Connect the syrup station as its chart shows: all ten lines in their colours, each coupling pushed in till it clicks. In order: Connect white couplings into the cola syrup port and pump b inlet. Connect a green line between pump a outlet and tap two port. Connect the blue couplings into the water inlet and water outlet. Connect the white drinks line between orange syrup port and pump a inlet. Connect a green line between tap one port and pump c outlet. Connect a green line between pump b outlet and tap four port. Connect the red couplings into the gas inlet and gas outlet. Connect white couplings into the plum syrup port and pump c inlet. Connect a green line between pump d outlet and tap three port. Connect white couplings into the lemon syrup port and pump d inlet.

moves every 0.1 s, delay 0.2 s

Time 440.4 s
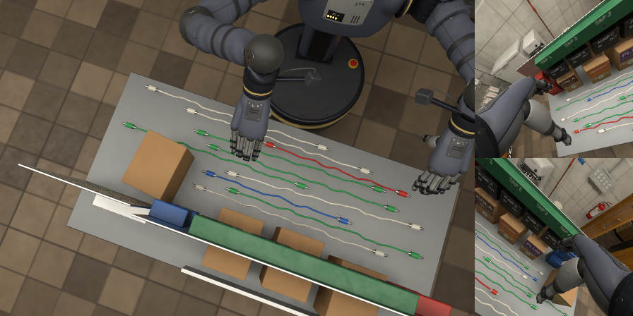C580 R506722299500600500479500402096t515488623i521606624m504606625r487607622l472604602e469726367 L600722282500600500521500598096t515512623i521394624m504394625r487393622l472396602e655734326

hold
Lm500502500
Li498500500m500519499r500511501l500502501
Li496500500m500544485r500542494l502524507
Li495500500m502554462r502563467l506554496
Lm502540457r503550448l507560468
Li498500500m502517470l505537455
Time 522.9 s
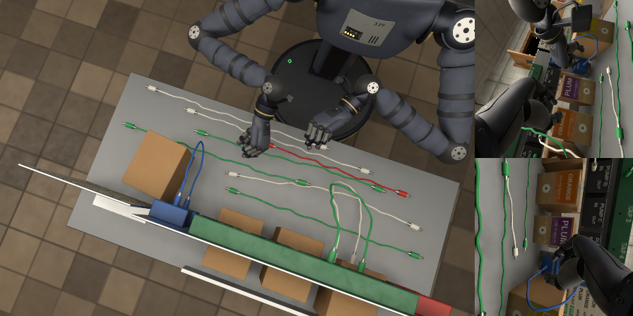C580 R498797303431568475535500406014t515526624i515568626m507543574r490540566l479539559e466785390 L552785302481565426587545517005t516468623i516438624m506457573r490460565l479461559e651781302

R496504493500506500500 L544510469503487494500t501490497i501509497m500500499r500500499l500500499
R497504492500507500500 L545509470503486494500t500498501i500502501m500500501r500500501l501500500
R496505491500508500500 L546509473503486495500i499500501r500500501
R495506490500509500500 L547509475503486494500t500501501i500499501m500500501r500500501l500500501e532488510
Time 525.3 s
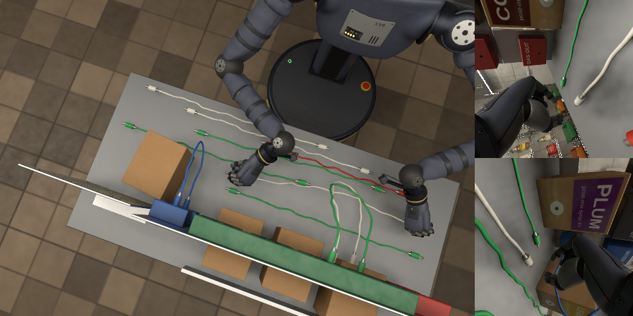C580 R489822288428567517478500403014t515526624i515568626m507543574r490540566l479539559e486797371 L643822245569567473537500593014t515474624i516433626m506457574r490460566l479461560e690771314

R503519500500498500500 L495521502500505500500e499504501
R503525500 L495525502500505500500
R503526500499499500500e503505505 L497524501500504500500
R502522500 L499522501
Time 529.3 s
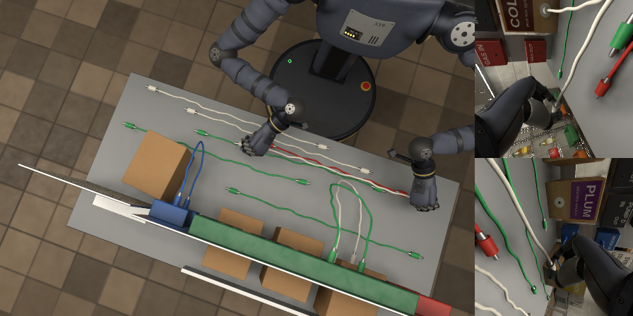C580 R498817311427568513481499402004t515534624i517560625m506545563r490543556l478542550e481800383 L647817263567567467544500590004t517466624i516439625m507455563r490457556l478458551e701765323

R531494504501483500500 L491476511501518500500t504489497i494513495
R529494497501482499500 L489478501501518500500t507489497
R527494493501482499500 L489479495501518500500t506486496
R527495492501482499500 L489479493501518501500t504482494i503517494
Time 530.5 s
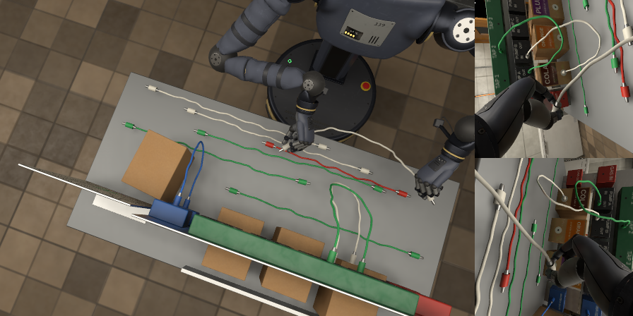C580 R535809308439569461555501417004t516534624i517560625m506545563r490543556l478542550e481797379 L632786269524569432594499533003t518466624i516440625m507455563r490457556l478458551e716743341

R518499470500481498500 L480477488501518501500
R517500466500481499500 L478478480501518500500
R515501462500482499500 L477478472501519500500
R513503458501482498500 L476479467501519501500e478509464
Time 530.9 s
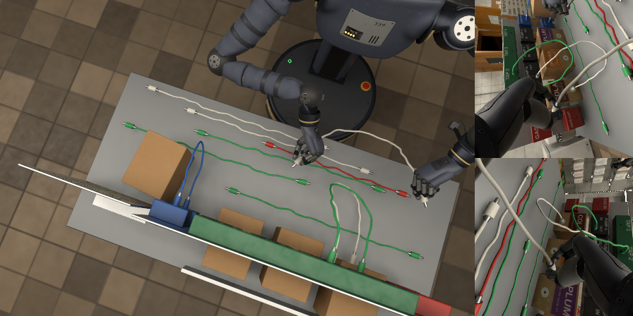C580 R544809295453570446576501435004t516534624i517560625m506545563r490543556l478542550e480793374 L623775266505570429600499506003t518466624i516440625m507455563r490457556l478458551e715743339

R512504456501482498500 L475481464501518501500e473508461
R510505456500483499500 L474485462500517501500e470508461
R505509458500486499500 L476493459500514501500
R500511462500491499500 L479501458500509500500
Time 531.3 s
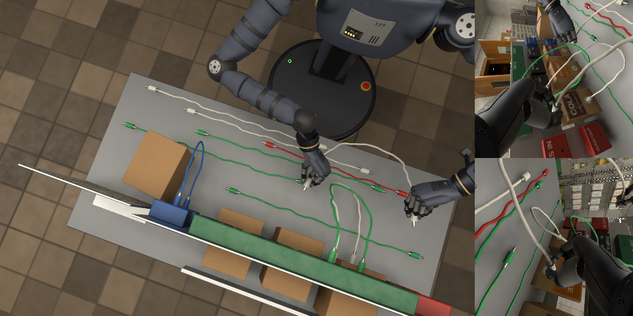C580 R550810277469571437590501457004t516534624i517560625m506545563r490543556l478542550e481787366 L612767251485571431598500479003t518466624i516440625m507455563r490457556l478458551e706748325

R496513470t502528488i504472487 L483510459500504500500t499474489i505527487
R493514475499498499500 L486516462
R492517477 L489518468
R492518477500500500500 L491518474
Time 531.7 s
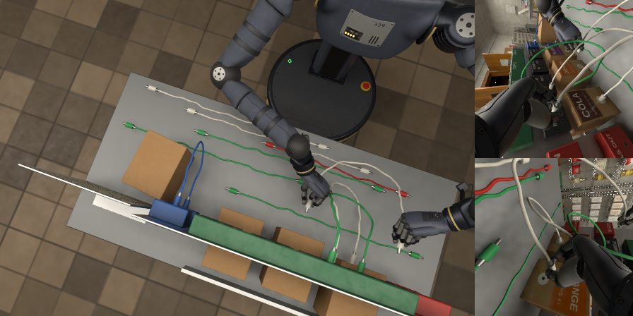C580 R551815262477571434594500467004t515534624i517560625m506545563r490543556l478542550e484782358 L603768234476572434594501467003t517466624i516440625m507455563r490457556l478458551e691752310

R493518479 L493517478t503476490i504526488
R494516482 L495516482t504479492i503523490
R494514486 L496514485t504487496i502515494m500499499r500500499
R496511489 L496511490t504491497i496512495
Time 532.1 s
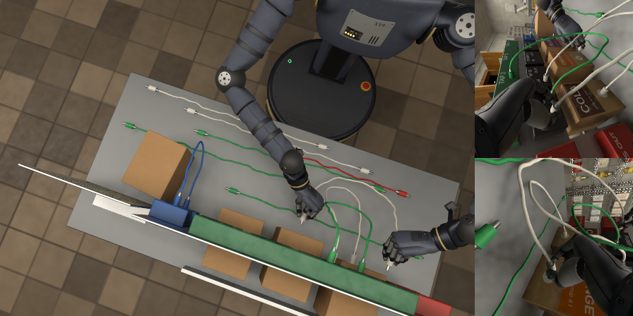C580 R548822253477571434595500467004t515534624i516560625m506545563r490543556l478542550e488782355 L599775223477571434595501467003t513465623i517440625m507455563r490457556l478458551e682756304

L498505495t508492498i492510496
L500501499t509489497m500500501
R500499501 Lt501495498i500503499
Lt501492497i501506498r499500500
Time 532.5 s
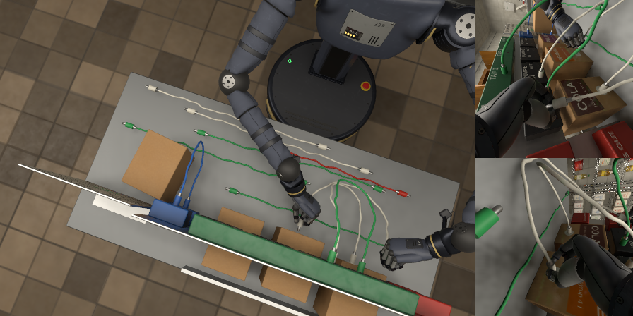C580 R546827248477571434595500467004t515534624i516560625m506545563r490543556l478542550e491782352 L598780218477571434595501468000t516460622i517449622m507454562r490457555l478458551e678758302

Lt499502502i499495503m499502512r500503511l501503509
Lt500503503
Lt500501502i499498502
Lt500497501i500502501
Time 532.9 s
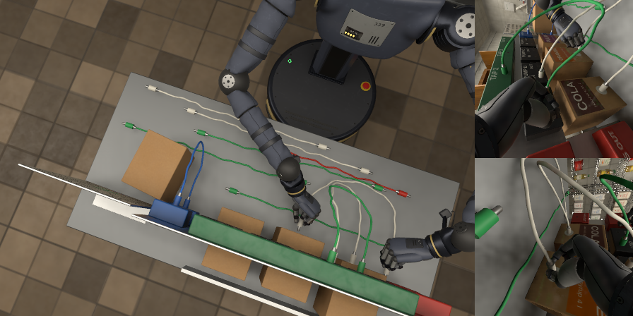C580 R546827249477571434595500467004t515534624i516560625m506545563r490543556l478542550e491782353 L598780219477571434595501468000t515460623i517446624m506457569r490459561l479461556e678758302

Lt500496500i500504500
Li500504500
Lt501488495i502513495m500500498r500500498l500499499
Lt503477490i505524489m501500497r500500497l500500497
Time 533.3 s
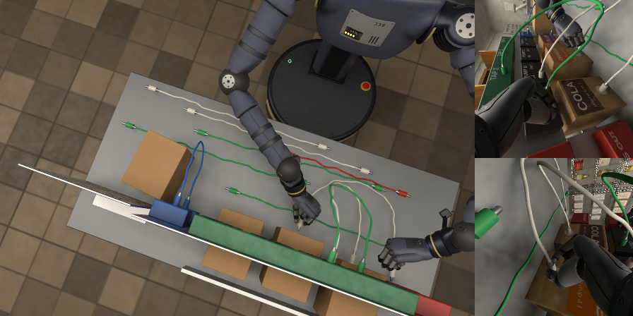C580 R546827249477571434595500467004t515534624i516560625m506545563r490543556l478542550e491782353 L598780219477571434595501468000t515459625i516446626m506457574r490460566l479461560e678758302

Li504522490m501500497r500500497l501500497
Lt501488495i502512495m500500497r500500497l501499497
Lt501498499i501503499m500500497r500500497l501499497
Li501502499m500500497r500500497
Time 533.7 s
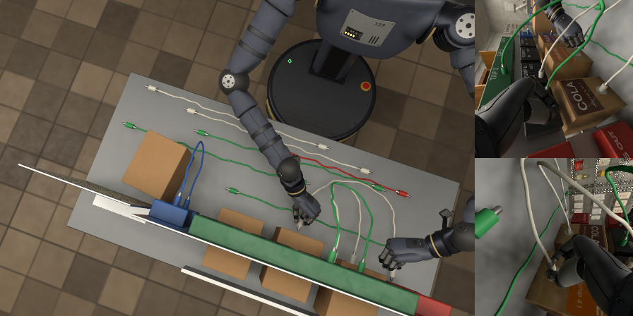C580 R546827249477571434595500467004t515534624i516560625m506545563r490543556l478542550e491782353 L598780219477571434595501468000t514457624i517449625m507457572r490460564l479461557e678758302

Lm500500497r500499497l500500498
Lm500499498r500499499l500499499
Ll500499500
Lm500500501l500500501
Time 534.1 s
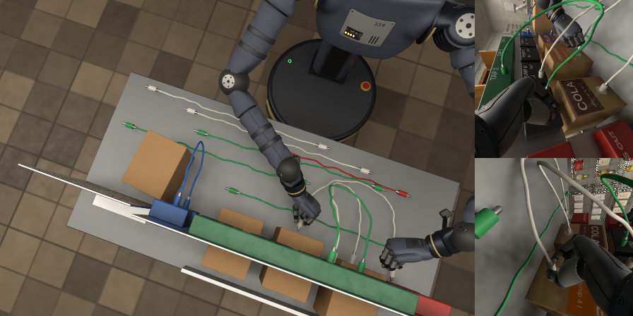C580 R546827249477571434595500467004t515534624i516560625m506545563r490543556l478542550e491782353 L598780219477571434595501468000t515458624i517447626m506456568r490460560l479460554e678758302

hold
Lt500497499
hold
R500499498498502501500 Lr500500501
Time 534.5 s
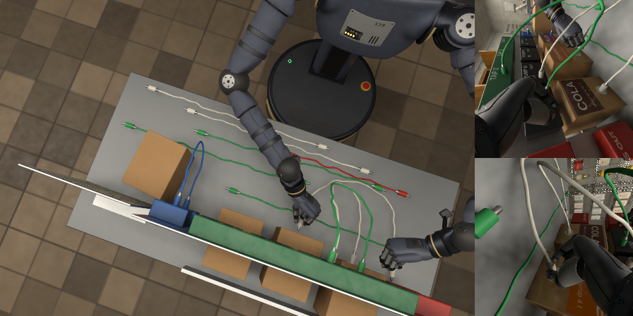C580 R546827249477571434595500467004t515534624i516560625m506545563r490543556l478542550e491782353 L598780219477571434595501468000t515458624i517447626m506456568r490459560l479460554e678758302

R500499497497503501500
hold
R500499500499500500500
hold
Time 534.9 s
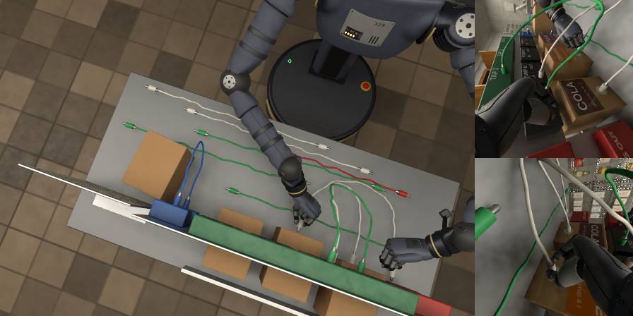C580 R546826248475569433594500465004t515534624i516560625m506545563r490543556l478542550e492783353 L598780219477571434595501468000t515458624i517447626m506456568r490459561l479460555e678758302

hold
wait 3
R500499500499500500500
R499499499
R499500498499500501500
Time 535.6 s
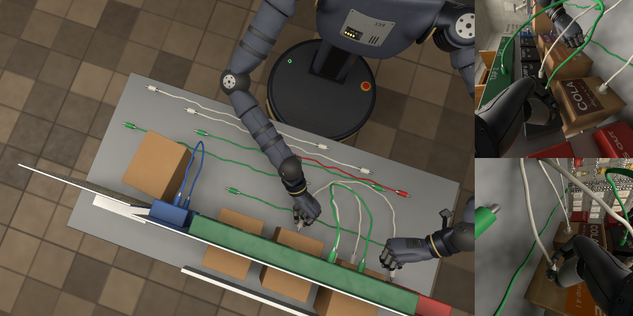C580 R546826248475569432594500465004t515534624i516560625m506545563r490543556l478542550e491783353 L598780219477571434595501468000t515458624i517447626m506456568r490459561l479460555e678758302

R499500496 Li500503499
R499500495
R497499494 Lt500498498
R497500493500499500500
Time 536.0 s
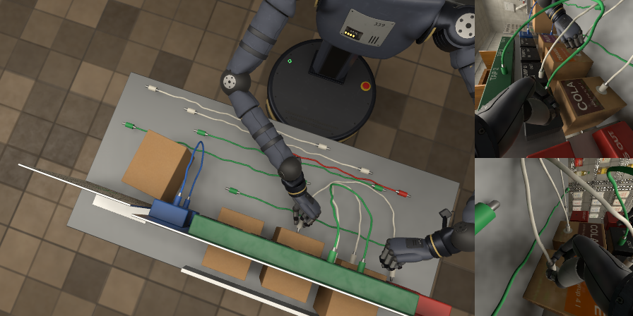C580 R546826247474568431594500465004t515534624i516560625m506545563r490543556l478542550e492783353 L598780219477571434595501468000t515458624i517447626m506456568r490459561l479460555e678758302

R498500493500498500500 Lt501498499
R498500494
hold
hold
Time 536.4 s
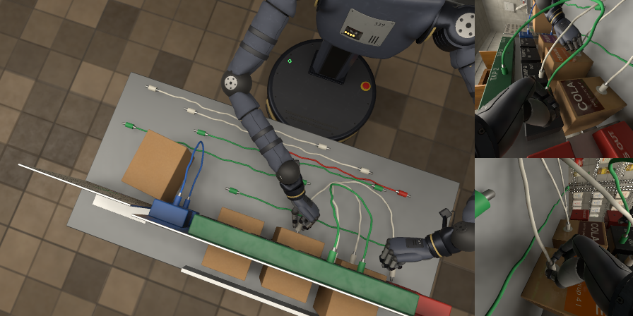C580 R545826244475568431594501466004t515533624i516560625m506545563r490543556l478542550e493781351 L598780219477571434595501468000t514459623i517447625m506456568r490459561l479460555e678758302

hold
hold
R498500495500498500500t503531486i505469485
R496501492500496500500
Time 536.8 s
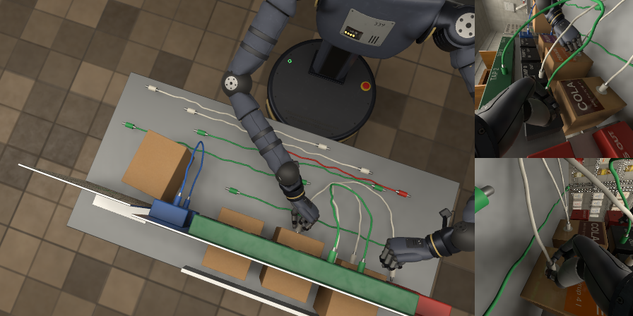C580 R544826244475568431594501467004t516533624i516560625m506545563r490543556l478542550e493781351 L598780219477571434595501468000t515459623i517447625m506456568r490459561l479460555e678758302

R495500490500495500500t502532485i505469484 Lt501497499
R493501490499495500500
R493501489499497500500
R495501490500498500500 Lt500497499
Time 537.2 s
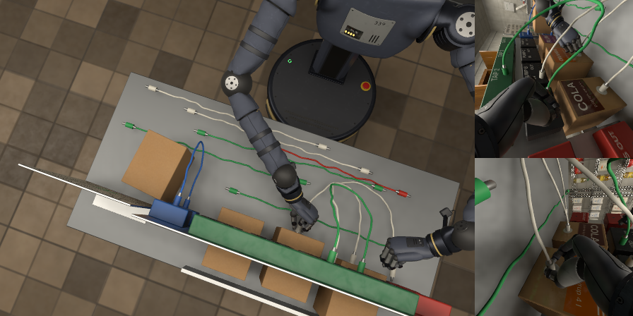C580 R544826243480568430596500472004t518533624i517559625m506545563r490543556l478542550e493778349 L598779219477571433595501468000t515459623i517447625m506456568r490459561l479460555e678758302

R496501489499501500500
R497501488499503500500
R497502489
R496503491499502500500
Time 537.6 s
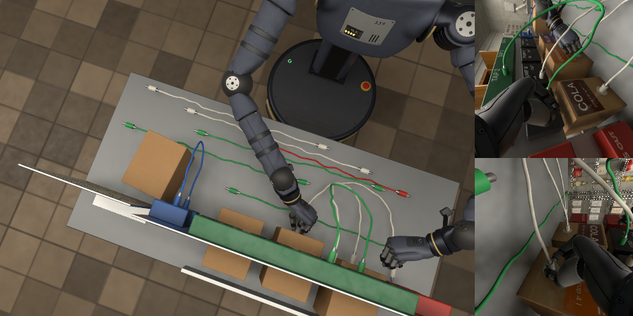C580 R544826242481568430596500474004t519533624i517559625m506545563r490543556l478542550e493777348 L598779220477571433595501468000t515459623i517447625m506456568r490459561l479460555e678758302

R498503497499504500500e499500500
R500501502499506500500
R501501501t501532485
R500500500500502500500
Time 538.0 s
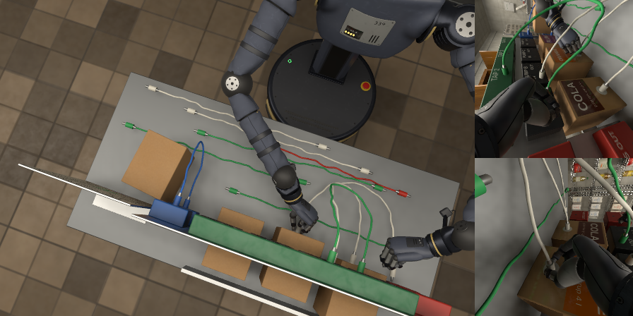C580 R544826242478568430595500469004t518533624i517559625m506545563r490543556l478542550e493777348 L598779219477571434595501468000t515459623i517447625m506456568r490459561l479460555e678758302

R500500500
Lt501496499
Rt502525490i504476489 Lt501497499
Rt501509497i501492497 Lt500502500i500498500m500500502r500500501l500500501
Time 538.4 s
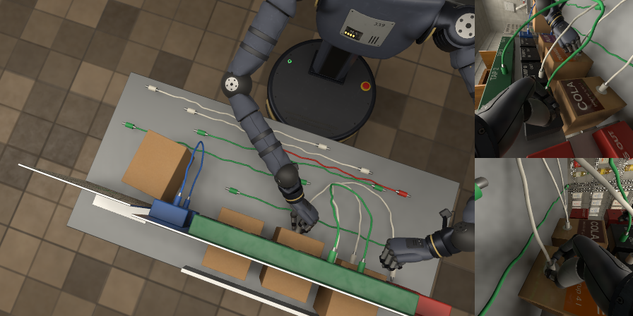C580 R544826242476568431594500467004t517533624i517559625m506545563r490543556l478542550e493779349 L598780219477571434595501468000t515459623i517447625m506456568r490459561l479460555e678758302

Rt500499500i501501500 Lt500510501i499490501m500500504r500500502l500501503
Rt500498500i501502500 Lt500515501i498485501m500500506l500501504
Rt500497500i500503500 Lt500513501i498487500m500500502r500500502l500501504
Rt500496500i500503500 Lm500500502r500500502l500500502
Rt499496500i499505500m500499505r500498504l500498504 Lr500500502
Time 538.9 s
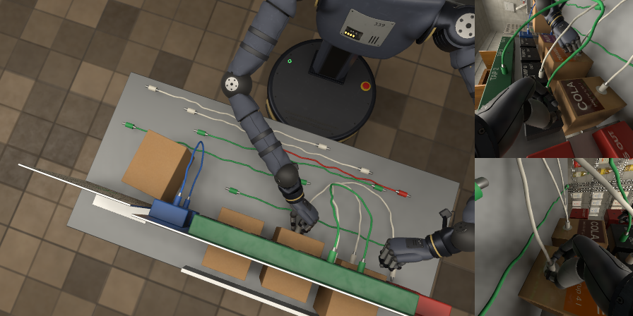C580 R544826242476568431594500467007t517531624i517561625m506545563r490543556l478542550e493779349 L598780219477571434595501468001t515464624i516441626m506456571r490459562l478461557e678758302

Rm500499506r500499504l500499503 Lr500500502
R501499503t499499500m500500506r500498507l501498505 Ll501500500
R505494513t499500500i499501500m500501504l501499503 Lr500501501
R508487524m500501503r500499505 Lt500499500
